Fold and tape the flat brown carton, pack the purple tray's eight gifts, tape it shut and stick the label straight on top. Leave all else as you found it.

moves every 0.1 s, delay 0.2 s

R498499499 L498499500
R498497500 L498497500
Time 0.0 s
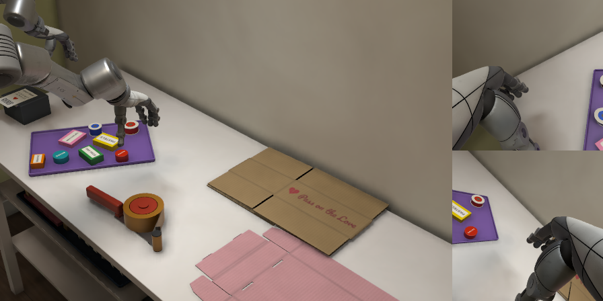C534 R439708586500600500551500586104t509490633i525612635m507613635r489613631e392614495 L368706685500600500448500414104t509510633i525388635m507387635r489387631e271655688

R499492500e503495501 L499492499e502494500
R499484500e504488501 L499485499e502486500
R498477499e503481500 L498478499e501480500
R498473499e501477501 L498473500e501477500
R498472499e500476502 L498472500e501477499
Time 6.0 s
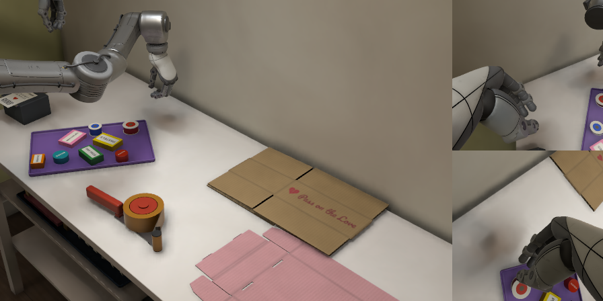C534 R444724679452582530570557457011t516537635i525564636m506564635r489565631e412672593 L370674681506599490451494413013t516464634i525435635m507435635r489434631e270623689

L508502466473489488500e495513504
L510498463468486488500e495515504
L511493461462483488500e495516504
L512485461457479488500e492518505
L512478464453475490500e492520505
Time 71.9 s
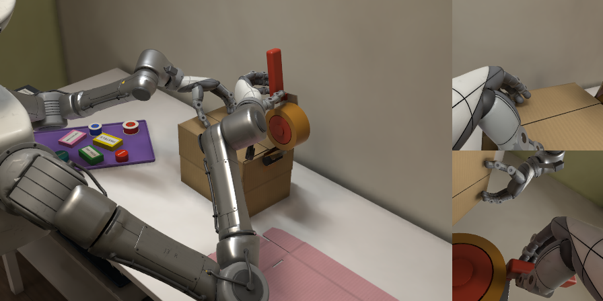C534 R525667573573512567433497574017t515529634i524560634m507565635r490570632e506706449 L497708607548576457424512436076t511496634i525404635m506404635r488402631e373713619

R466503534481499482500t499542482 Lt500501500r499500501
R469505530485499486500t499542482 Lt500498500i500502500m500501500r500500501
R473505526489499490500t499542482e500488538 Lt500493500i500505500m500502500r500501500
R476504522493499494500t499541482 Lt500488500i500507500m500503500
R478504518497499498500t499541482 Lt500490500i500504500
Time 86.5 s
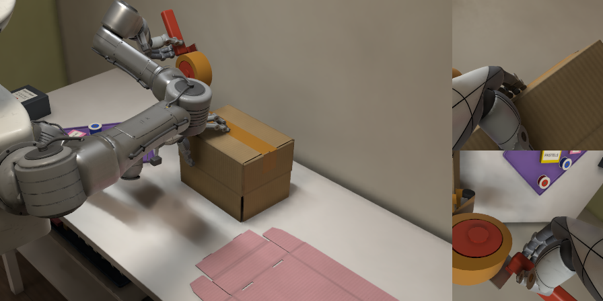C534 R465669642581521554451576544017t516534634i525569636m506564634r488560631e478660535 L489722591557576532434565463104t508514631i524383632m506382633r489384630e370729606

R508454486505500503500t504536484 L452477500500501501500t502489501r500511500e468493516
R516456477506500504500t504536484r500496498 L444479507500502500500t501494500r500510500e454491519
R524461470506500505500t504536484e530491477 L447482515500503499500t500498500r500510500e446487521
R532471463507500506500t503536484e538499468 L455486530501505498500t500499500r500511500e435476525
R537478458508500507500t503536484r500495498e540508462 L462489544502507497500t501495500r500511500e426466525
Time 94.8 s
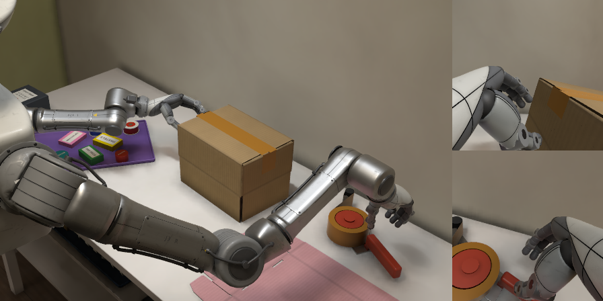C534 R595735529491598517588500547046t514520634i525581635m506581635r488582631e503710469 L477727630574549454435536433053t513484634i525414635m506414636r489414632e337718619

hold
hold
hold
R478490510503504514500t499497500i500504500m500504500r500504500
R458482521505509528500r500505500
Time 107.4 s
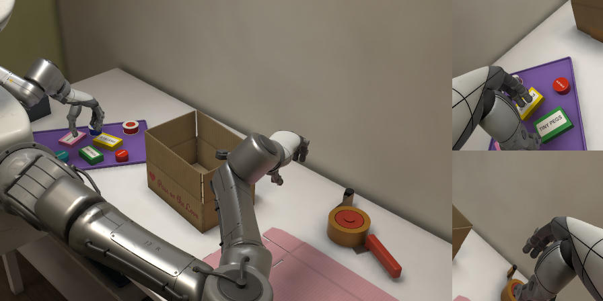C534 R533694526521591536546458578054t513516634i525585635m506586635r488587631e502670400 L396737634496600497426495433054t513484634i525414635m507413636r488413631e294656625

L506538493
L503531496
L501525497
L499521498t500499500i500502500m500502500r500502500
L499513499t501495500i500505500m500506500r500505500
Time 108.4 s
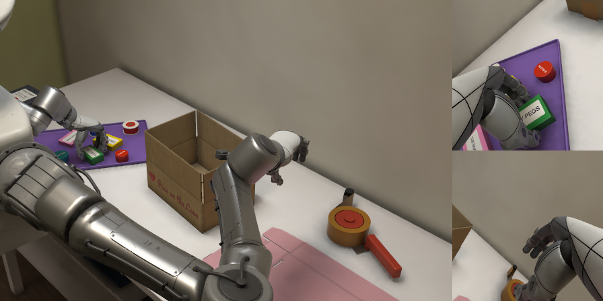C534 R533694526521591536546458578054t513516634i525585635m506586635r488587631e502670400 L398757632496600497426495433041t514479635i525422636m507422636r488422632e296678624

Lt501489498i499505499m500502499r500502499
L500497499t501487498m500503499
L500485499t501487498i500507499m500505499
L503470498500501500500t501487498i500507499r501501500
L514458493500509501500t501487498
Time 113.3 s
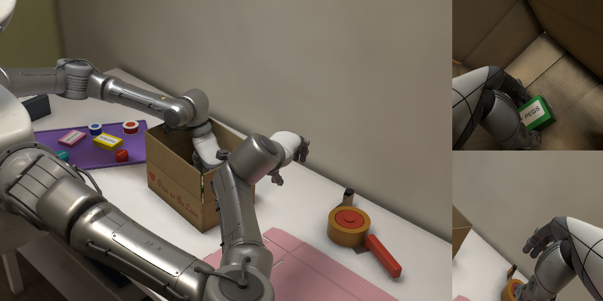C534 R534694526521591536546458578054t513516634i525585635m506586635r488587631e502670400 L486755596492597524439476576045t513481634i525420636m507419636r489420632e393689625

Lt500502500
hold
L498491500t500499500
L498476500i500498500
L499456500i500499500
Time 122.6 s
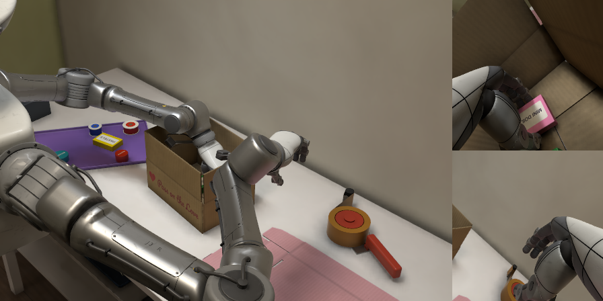C534 R533694526521591536546458578054t513516634i525585635m506586635r488587631e502670400 L496755579510599501438505578050t513484634i525418635m506418635r489417631e393695622

Lt499487498
L498499501t499487498
Lt499488498
Lt499488498
Lt499488498
Lt499488499
Lt499488499
Lt500494500i500503500m500502500
Lt500500499i500499500m500500501r500499500
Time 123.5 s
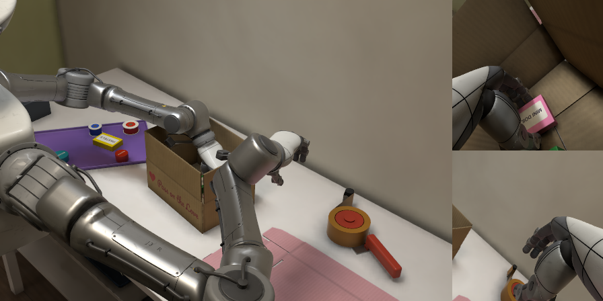C534 R534694526521591536546458578054t513516634i525585635m506586635r488587631e502670400 L496755580510599501438505578049t513484634i525418635m507418635r489417631e393695622

Lm500499500
Lt500501500i500499500
Li500499500m500499499r500499500
Lt500501501i500499500m500499500r500498500
Lt499504500i500495500m500495500r500494500
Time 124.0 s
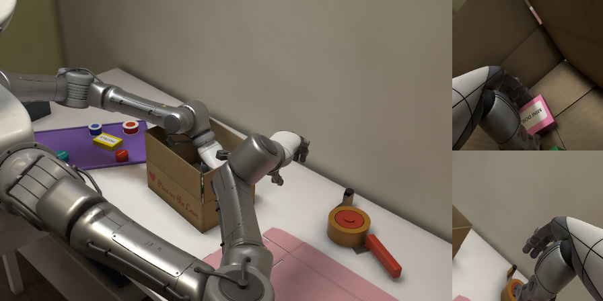C534 R534694526521591536546458578054t513516634i525585635m506586635r488587631e502670400 L496755580510599501438505578054t513486634i525416635m507416635r489416631e393695622

Li500494500m500494500r500494500
Lt500502500
hold
L498491500t500499500
L498477500
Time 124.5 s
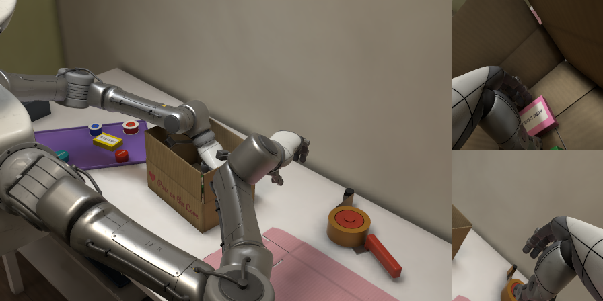C534 R534694526521591536546458578054t513516634i525585635m506586635r488587631e502670400 L496755580510599501438505578063t512489634i525411635m507410635r489410631e393695622

L499460500i499500500
L499445500
L498435500
L498432500
L495436502e503463509
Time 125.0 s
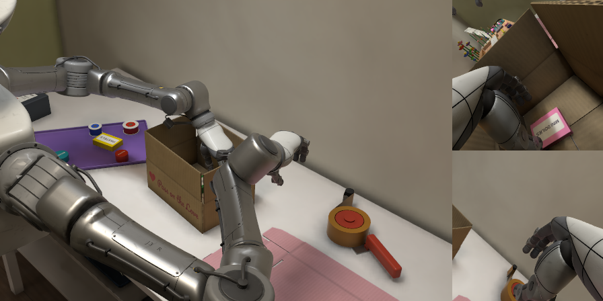C534 R534694526521591536546458578054t513516634i525585635m506586635r488587631e502670400 L496733580511599502438505578062t512489634i525410635m507410635r489410631e393684626

L489443504e497466510
L479453508499499500500e487474512
L466467514499497501500
L454480521499496502500
L444491525499495502500
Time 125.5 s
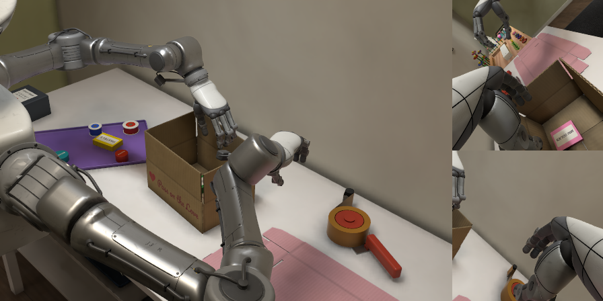C534 R534694526521591536546458578054t513516634i525585635m506586635r488587631e502670400 L488706583511599502436506577062t512489634i525410635m507410635r489410631e387669633

L439497526500495502500
L437499527500495502500
L437499527499496503500
L437500527499496503500e434483504
L438503526499495503500
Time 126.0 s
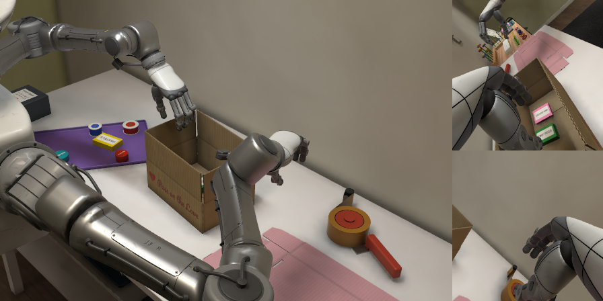C534 R533694526521591536546458578054t513516634i525585635m506586635r488587631e502670400 L458703597508600502430504571062t512489634i525410635m507410635r489410631e355665641

L440507526499495502500
L441514526499495502500
L442521525500495502500
L443526524500496503500
L444529524499496503500
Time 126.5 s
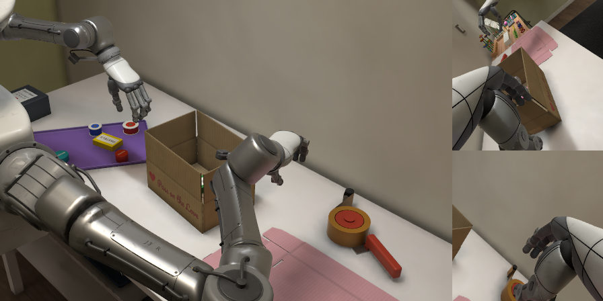C534 R533694526521591536546458578054t513516634i525585635m506586635r488587631e502670400 L424710611505600502423503564062t512489634i525410635m507410635r489410631e320655637

L445530524499495502500
L445530523500495502500
L445530523500495502500
L445530523500495503500
L445530523500495503500
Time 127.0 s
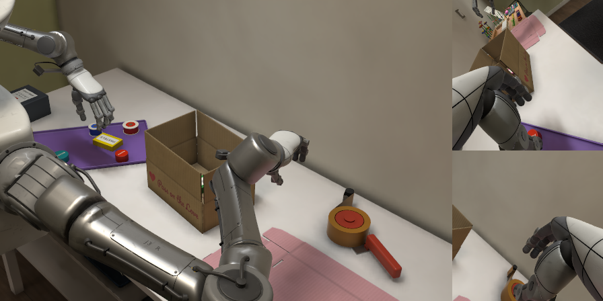C534 R533694526521591536546458578054t513516634i525585635m506586635r488587631e502670400 L398724623502600501418502558062t512489634i525410635m507410635r489410631e298641626

L446530523500496502500
L457523518500497502500
L478511509
hold
hold
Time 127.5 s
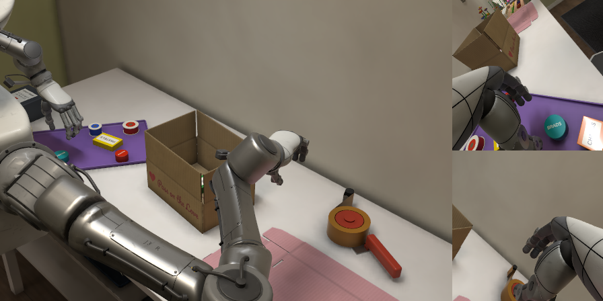C534 R533694526521591536546458578054t513516634i525585635m506586635r488587631e502670400 L375737633500600500415500552062t512489634i525410635m507410635r489410631e293633620

L500498498501500500500
hold
hold
hold
hold
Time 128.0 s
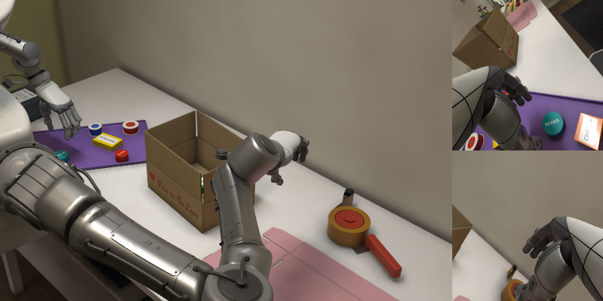C534 R533694526521591536546458578054t513516634i525585635m506586635r488587631e502670400 L375737633499600501415499552062t512489634i525410635m507410635r489410631e293633620

hold
L501500499
hold
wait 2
L497517494
L495533489
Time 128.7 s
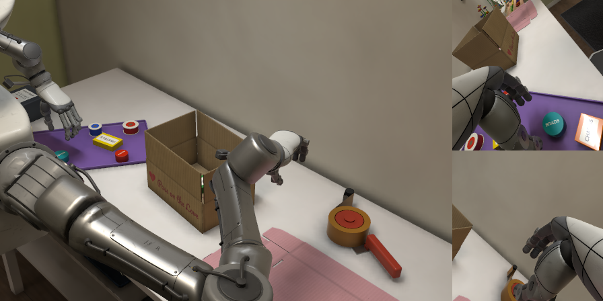C534 R533694526521591536546458578054t513516634i525585635m506586635r488587631e502670400 L376737633499600501415499552062t512489634i525410635m507410635r489410631e293633620

L496537490
L497530494500500500500
L498525497e505519507
L499521498t500498500i500502500m500502500r500502500
L500512499t501495500i500505500m500505500r500505500
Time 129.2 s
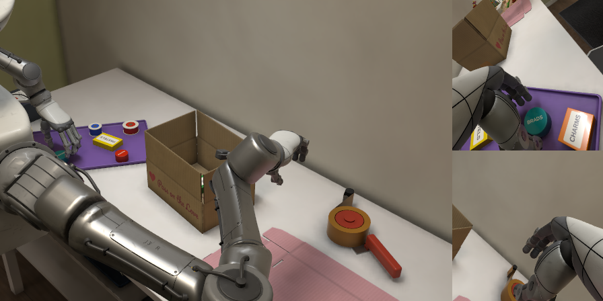C534 R533694526521591536546458578054t513516634i525585635m506586635r488587631e502670400 L374755629499600500415499552062t512489634i525410635m507410635r489410631e294644623

L499504499t501491500i500508500m500508500r500508500
Lt502489500i500510500m500510500r500510500
Lt502489500i500511500m500511500r500511500
Lt501491500i500505500m500505500r500505500
Lt500499500i500501500m500500499r500504500
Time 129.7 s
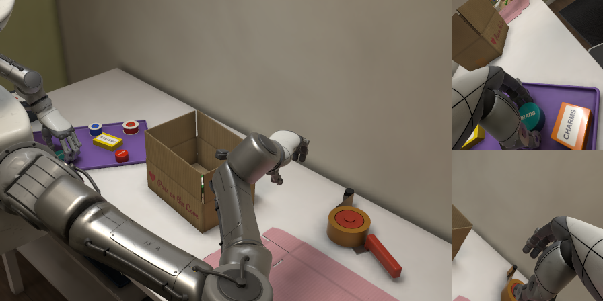C534 R533694526521591536546458578054t513516634i525585635m506586635r488587631e502670400 L374757629499600501415499552042t514479634i525421636m507420636r489421631e294647624

Lt500494499i500502499m500500499
Lt500490498i500505499m500502499
Lt501490498
L500497499t501489498i499508499m500506499r500501500
L501484499t501489498r500502500
L504470498500501500500t501489498i499509498
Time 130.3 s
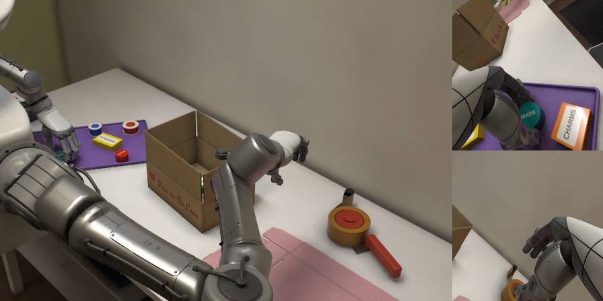C534 R533694526521591536546458578054t513516634i525585635m506586635r488587631e502670400 L374757629499600501415499552041t514477634i525421636m507420635r489425631e294646624

L517460490500505501500t501489498
L533457483500509501500t501489498
L544455478500512502500t501488498i499507499
L548456477500513502500
L549456476500513502500
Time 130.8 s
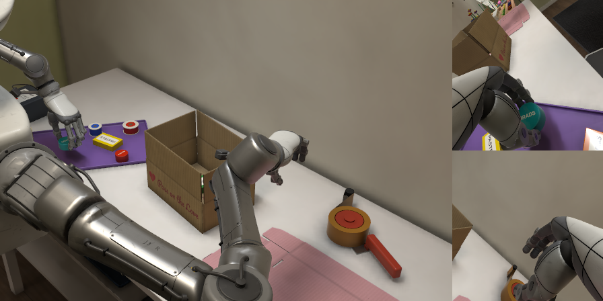C534 R533694526521591536546458578054t513516634i525585635m506586635r488587631e502670400 L386737623497600501421497562041t514478634i525422635m507421635r489427631e297642625

L549456476500513501500
L549455476500513501500
L549456475499513501500e551519523
L550460474499513502500
L552467474500513502500
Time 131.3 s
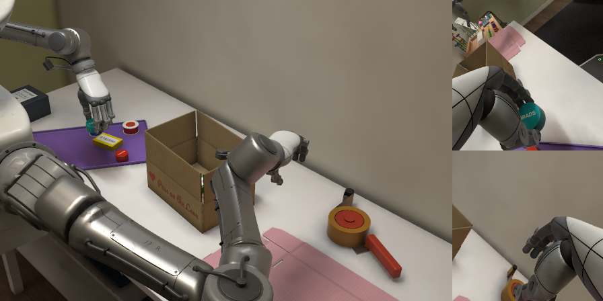C534 R533694526521591536546458578054t513516634i525585635m506586635r488587631e503670400 L412714611495600503438495579041t514478634i525422636m507421635r489427631e316653635

L555476473500513501500
L558485471500513501500
L560493469500513501500e583513501
L561498469500513501500
L562500469500513501500
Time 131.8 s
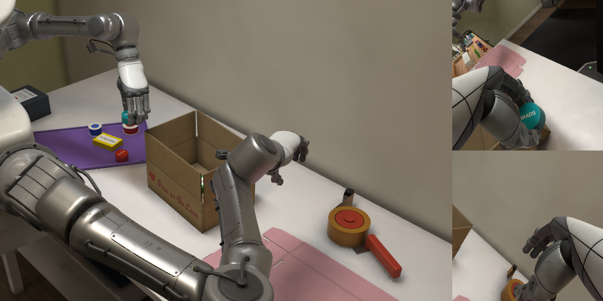C534 R533694526521591536546458578054t513516634i525585635m506586635r488587631e502670400 L442703597491600504459493591041t514478634i525422636m507421635r489427631e356661641

L560502470500513501500
L551511474500511501500
L540523480500509500500
L525540488500505499500
L512554495e512528489
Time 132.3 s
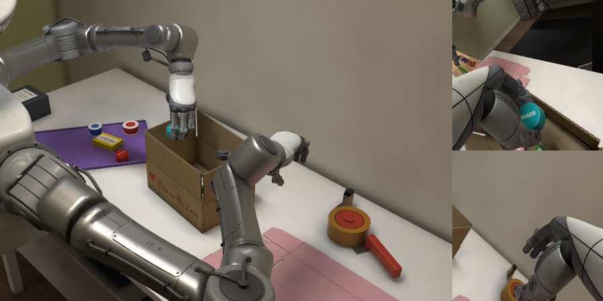C534 R534694526521591536546458578054t513516634i525585635m506586635r488587631e502670400 L471708582489599506480492598041t514478634i525422636m507421635r489427631e393666631

L503565499e502533492
L499568501e498536492
L497571501
L497568502
L497552502
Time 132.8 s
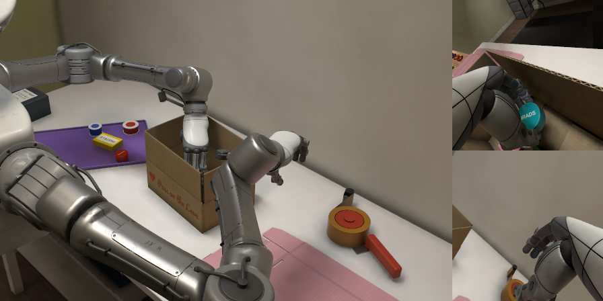C534 R533694526521591536546458578054t513516634i525585635m506586635r488587631e502670400 L475740580489599506482492598041t514478634i525422636m507421635r489427631e396683625

L497533501
L497515502
L497505501
hold
hold
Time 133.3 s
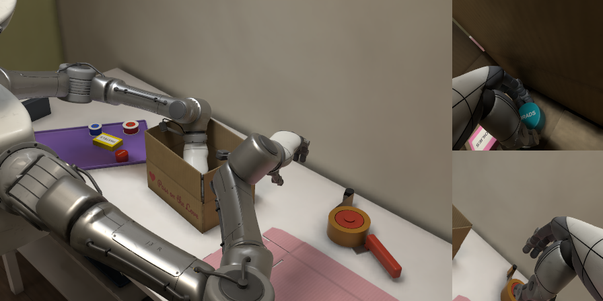C534 R533694526521591536546458578054t513516634i525585635m506586635r488587631e502670400 L475756580490599506482492598041t514478634i525422636m507421635r489427631e395691622

hold
hold
L498499501
hold
L498499501
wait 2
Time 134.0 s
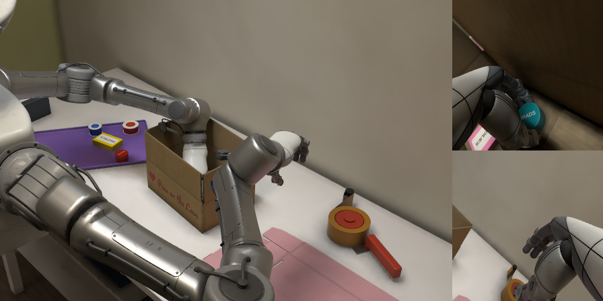C534 R534694526521591536546458578054t513516634i525585635m506586635r488587631e502670400 L474756581490599507481492598041t514479634i525422636m507421635r489427631e394691623

hold
Lt501494499i500504499m500502499
Lt500501500i500501500m500501500
Li500499500m500499500r500499500
hold
Lt500500499i500498500m500498500r500498500
Lt500501500r500498500
Lt499505500i500495500m500495500r500494500
Li500494500r500491500
Lt500503500r500490500
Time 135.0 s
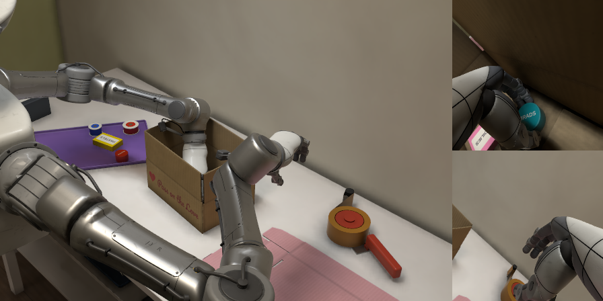C534 R534694526521591536546458578054t513516634i525585635m506586635r488587631e502670400 L474756581490599507481492598047t513482634i525419636m507418635r489424631e394691623

Li500498500
L499491500
L499477500
L499458500
L498443500e503469510
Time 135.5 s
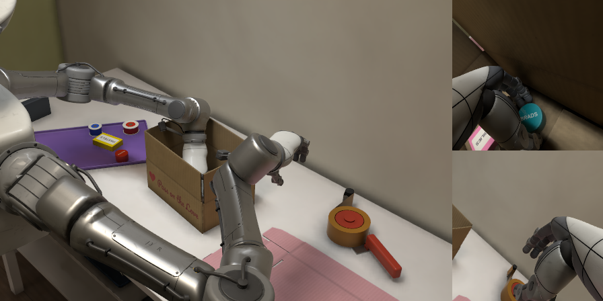C534 R534694526521591536546458578054t513516634i525585635m506586635r488587631e502670400 L475752581490599507481492598054t513485634i525414636m507414635r489414631e394689624

L498433500t500503500i500497500m500497500r500497500e505463510
L498431500t499506500i500494500m500493500r500493500e506462508
L498432501t499506500i500493500m500493500r500493500
L496433503
L487445513500492500500
